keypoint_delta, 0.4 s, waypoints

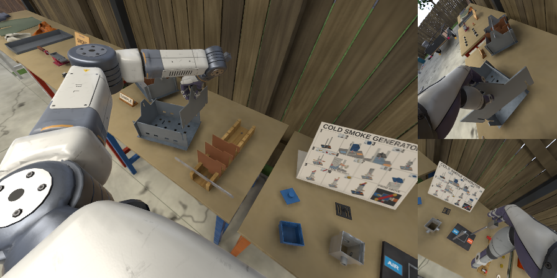R 563 207 -69, 0 100 0, 54 0 84, 96, tips 15 -12 123, 21 106 124, 4 106 125, -13 107 122, -28 104 102. L -62 446 618, -4 100 4, 77 5 -63, 0, tips 15 -41 125, 21 -55 126, 4 -53 125, -13 -51 122, -28 -51 109. Head 33 50. Camera 715, 0 77 64, 100 0 0

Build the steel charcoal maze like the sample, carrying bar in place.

R500500499500500500500500500 L470508496502500498490500496t499482493i499513495m500503499r501502499l500500500
